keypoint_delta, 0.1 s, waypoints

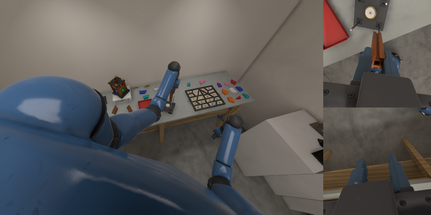R 380 728 249, 0 100 0, -96 0 -28, 39. L 82 638 586, 2 100 4, 94 0 -34, 21. Base. Camera 945, 0 83 56, 100 0 0

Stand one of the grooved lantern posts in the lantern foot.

R501500499499501502499501501 L506502495479501508520500494 B500500500
